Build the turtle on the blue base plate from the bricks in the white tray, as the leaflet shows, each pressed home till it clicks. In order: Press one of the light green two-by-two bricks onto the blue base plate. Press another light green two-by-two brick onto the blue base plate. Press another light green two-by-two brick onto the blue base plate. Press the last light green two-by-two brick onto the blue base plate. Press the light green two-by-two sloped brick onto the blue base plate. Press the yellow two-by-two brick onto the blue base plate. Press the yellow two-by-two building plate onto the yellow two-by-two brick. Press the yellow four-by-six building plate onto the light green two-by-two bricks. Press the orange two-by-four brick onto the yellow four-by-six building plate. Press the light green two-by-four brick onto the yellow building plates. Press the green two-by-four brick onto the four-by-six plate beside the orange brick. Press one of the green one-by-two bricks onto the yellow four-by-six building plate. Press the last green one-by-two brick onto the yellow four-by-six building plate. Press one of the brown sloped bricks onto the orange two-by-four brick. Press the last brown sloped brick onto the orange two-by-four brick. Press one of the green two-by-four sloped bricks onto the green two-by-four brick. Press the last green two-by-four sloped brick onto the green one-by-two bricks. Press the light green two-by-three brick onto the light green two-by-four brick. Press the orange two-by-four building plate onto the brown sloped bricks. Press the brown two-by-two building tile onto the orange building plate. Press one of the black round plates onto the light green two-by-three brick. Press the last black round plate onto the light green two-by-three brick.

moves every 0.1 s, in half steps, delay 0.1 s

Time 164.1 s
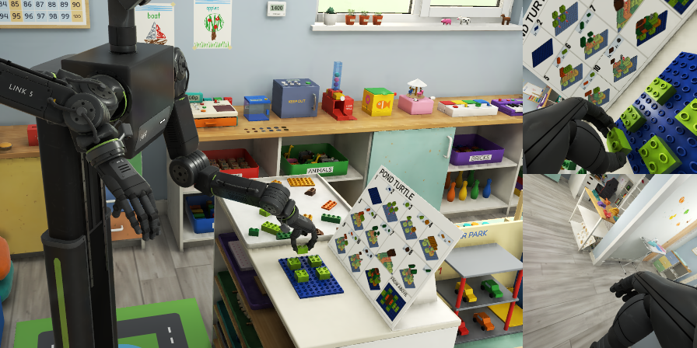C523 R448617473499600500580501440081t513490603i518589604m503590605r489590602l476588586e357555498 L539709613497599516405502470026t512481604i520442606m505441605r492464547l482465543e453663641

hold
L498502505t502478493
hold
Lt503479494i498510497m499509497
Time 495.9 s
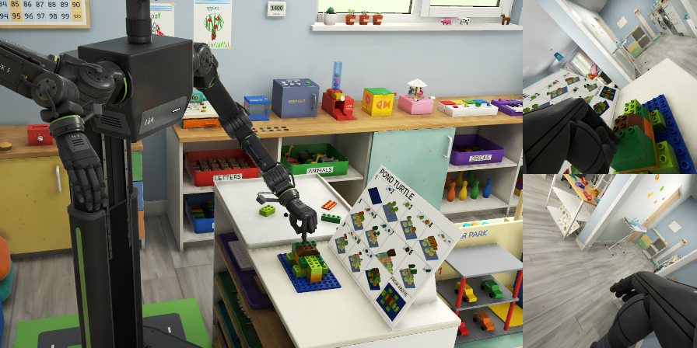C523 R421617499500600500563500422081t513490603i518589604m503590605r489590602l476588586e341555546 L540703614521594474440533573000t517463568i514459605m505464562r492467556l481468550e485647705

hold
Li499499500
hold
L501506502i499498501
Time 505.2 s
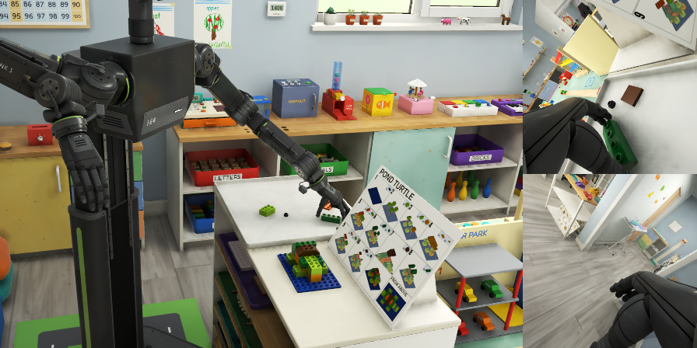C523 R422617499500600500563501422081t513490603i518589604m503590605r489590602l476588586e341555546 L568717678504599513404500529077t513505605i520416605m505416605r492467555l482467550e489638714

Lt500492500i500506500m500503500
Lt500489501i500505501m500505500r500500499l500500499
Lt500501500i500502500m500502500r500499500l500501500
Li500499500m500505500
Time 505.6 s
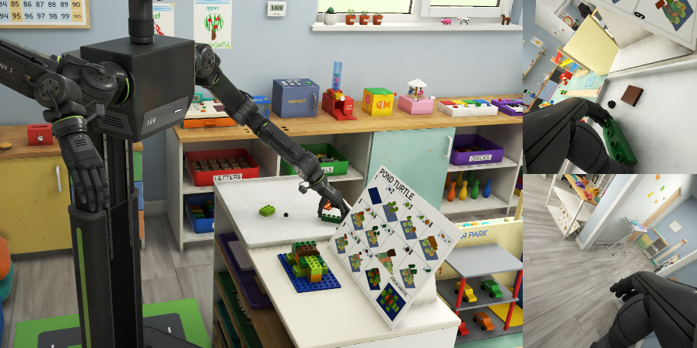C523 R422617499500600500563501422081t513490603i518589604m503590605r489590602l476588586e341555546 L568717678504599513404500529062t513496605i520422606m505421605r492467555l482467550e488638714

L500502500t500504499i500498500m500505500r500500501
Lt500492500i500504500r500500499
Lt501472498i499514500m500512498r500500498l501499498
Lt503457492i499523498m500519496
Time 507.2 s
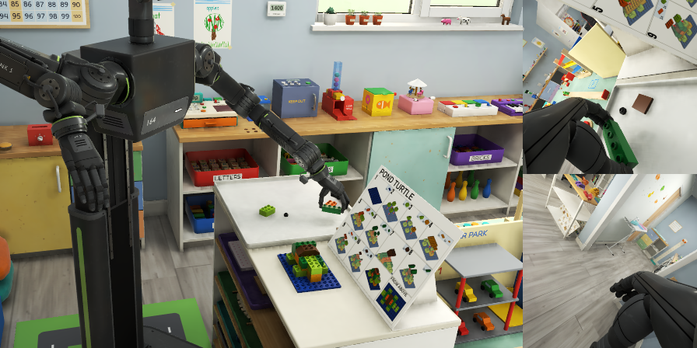C523 R422617499500600500563501422081t513490603i518589604m503590605r489590602l476588586e341555546 L568708678504599513404500529059t513497605i520426605m505426605r492465548l482466544e490633719

L494474496500522500500t502469496i499515499l500499499
L485460491500534500500t502468496i499516499m500517497
L476456484500542500500t502470496i499515499m500516497r500499499
L467460477500546500500t501472496i499514499m499515497
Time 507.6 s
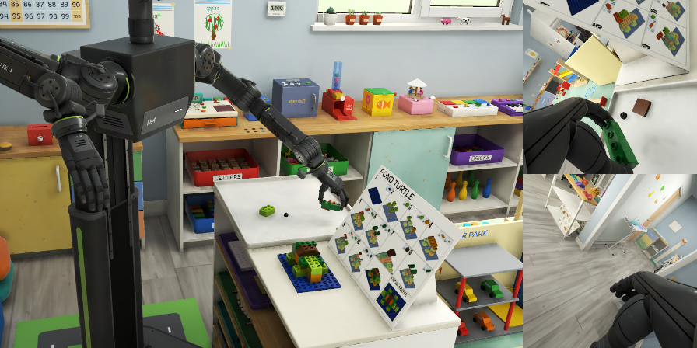C523 R422617499500600500563501422081t513490603i518589604m503590605r489590602l476588586e341555546 L567703677506599513409500541058t513497605i520427605m506427605r491464547l482465543e491628721

L462466470500548500500i499513499
L458474465498548501500t502473497m499514497
L456480462498548501500t501475498i499511500m500513498
L456486460498548501500t501479499i500510500m500510499
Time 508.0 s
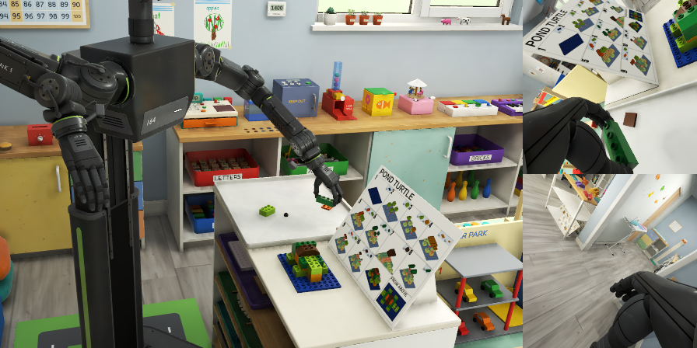C523 R422617499500600500563500422081t513490603i518589604m503590605r489590602l476588586e341555546 L561698672510599511423501564058t513497604i520427605m505427605r492464547l482465543e492619726

L457490457500548500500t501481499i500508500m500509499
L458492455500548500500m500510499
L457496453501548502500t501478499i499510500m500511499
L459498452499548503500m500512498
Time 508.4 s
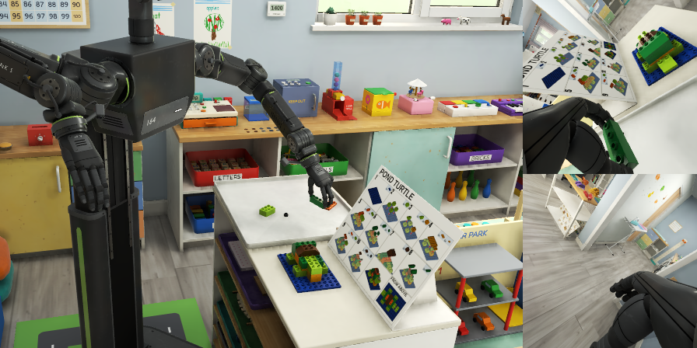C523 R422617499500600500563500422081t513490603i518589604m503590605r489590602l476588586e341555546 L555696665513599509441500581058t513498604i520426605m505426605r492464547l482465543e495614727

L461498451498548501500t501477498
L465498450498548501500t501474497i499512499m500513497
L466500447500548500500t502471496i499514499m500515497
L469500446500548500500
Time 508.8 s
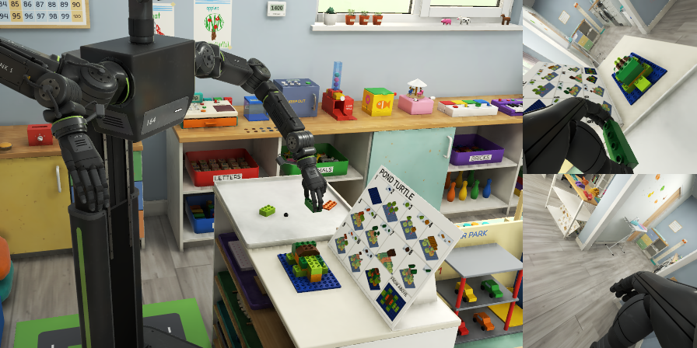C523 R422617499500600500563500422081t513490603i518589604m503590605r489590602l476588586e341555546 L548695656514599505469500595058t513497604i520427605m505427605r492464547l482465543e497613726

L471500445500548500500t501473497i499512499m499513498
L473498444498548501500t501476498i499511499m499511498
L475498443499548503500t501479499i500509500m500510499
L479498442498548501500t501482499i500508500m500508499
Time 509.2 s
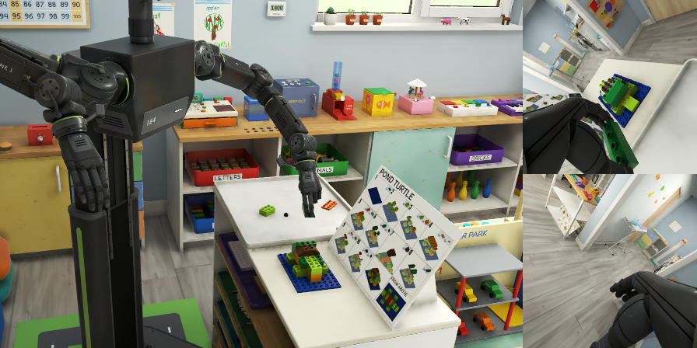C523 R422617499500600500563500422081t513490603i518589604m503590605r489590602l476588586e341555546 L543695647515599501496500600058t513497604i519427605m505427605r492464547l482465543e499616722

L483498442500546500500t500484500i500507500
L485500441500546500500
L487500442500546500500t501483500i499508500m500509499
L489500442500546500500t501477498i499511500m500512498
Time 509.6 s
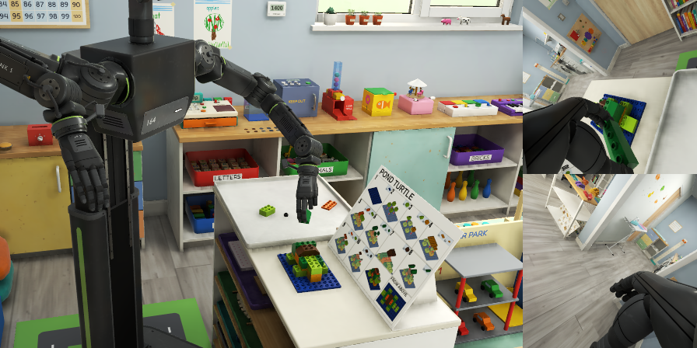C523 R422617499500600500563500422081t513490603i518589604m503590605r489590602l476588586e341555546 L541695638514599497520500598059t513498604i520426605m505426605r492464547l482465543e502622716

L491498441500548500500t502469496i499514499m500515497
L495498439500548500500t502467495i499516499m499517497
L498500441500548500500t502468495i499515499m499516497
L499500440500546500500t501471496i499514499m500515497
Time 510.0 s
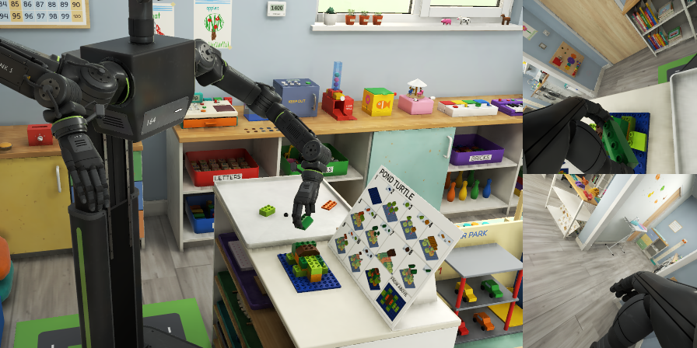C523 R422617499499600500563500422081t513490603i518589604m503590605r489590602l476588586e341555546 L539694628513599493547500588058t513497605i520426605m505427605r492464547l482465543e506628707

L502500441500546500500t501473497i499513499m500514497
L504500440500546500500t501476498i500512500m500513498
L506500441500546500500t501478499i500510500m500511499e535502415
L508502441500546500500t501480499i500509500e538492411
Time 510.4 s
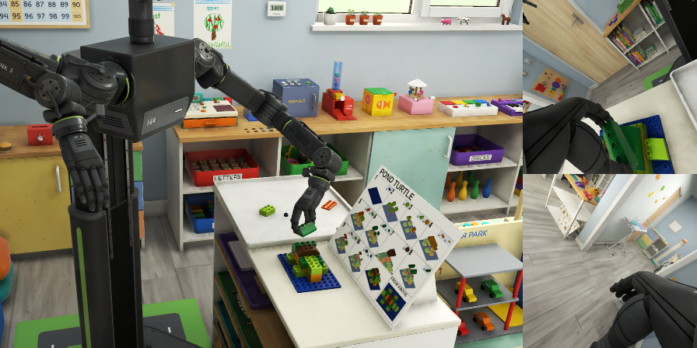C523 R422617499499600500563501422081t513490603i518589604m503590605r489590602l476588586e341555546 L540694616509599490571501570058t513497605i520426605m505427605r492464547l482465543e511632693

L511502442499548498500e540482406
L513504441499548498500t501475498i499512500m499513498e535478400
L515506442499548498500t501472497i499513499m499514497e529474391
L513514447502544499500e521476388
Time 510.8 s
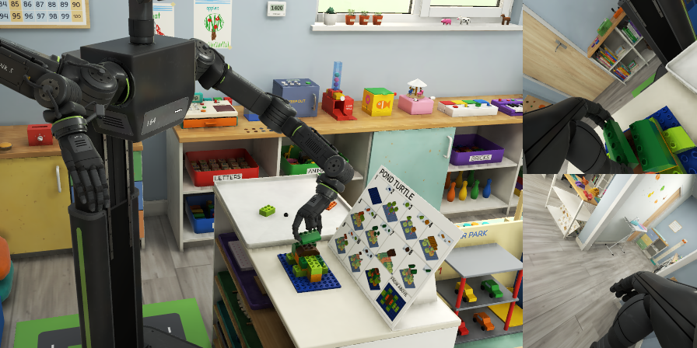C523 R422617499499600500563500422081t513490603i518589604m503590605r489590602l476588586e341555546 L541695606506599487588501547058t513497605i520426606m505427605r492464547l482465543e517630677

L513524458502538499500t501471496e511478390
L510526470501528497500t501472497e503484412
L505518485499516498500t501473497i499512499m500513498
Lt501475498i499511500m500512498
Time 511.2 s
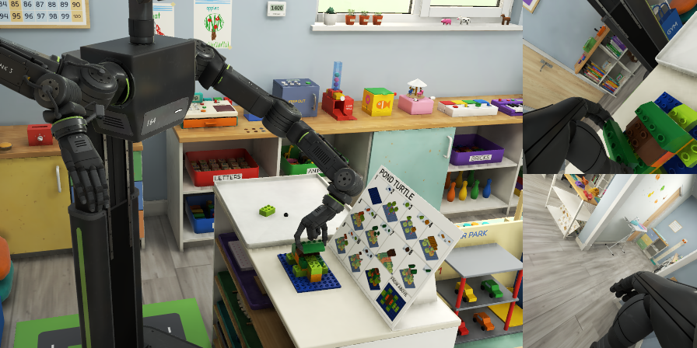C523 R422617499499600500563501422081t513490603i518589604m503590605r489590602l476588586e341555546 L544698598503599486596501528058t513497605i520427605m505427605r492464547l482465543e520627659

Lt501476498
Lt501477498i499510500m500511498
Lt501476498i499511499m500512498
Lt501474497i499512499m500513498
